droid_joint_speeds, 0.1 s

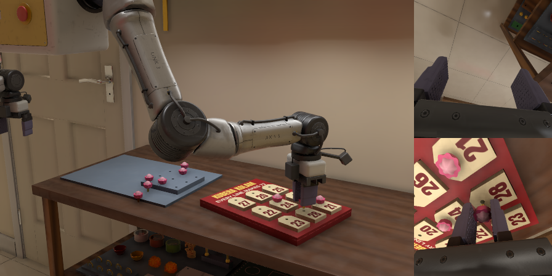R joints -20 31 34 90 37 -89 9, 231 -618 64, 0 0 -100, -61 -79 0, 23. L joints -37 19 22 131 28 -98 10, 180 400 118, 0 0 -100, 22 -98 0, 94. Torso joints 491. Camera -797 -981 499, 82 51 -26, 53 -85 -1

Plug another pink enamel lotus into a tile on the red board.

[0.04, 0.01, -0.03, -0.09, -0.01, 0.05, -0.03, 0.86, 0.00, 0.00, 0.00, 0.00, 0.00, 0.00, 0.00, 0.00, 0.000]
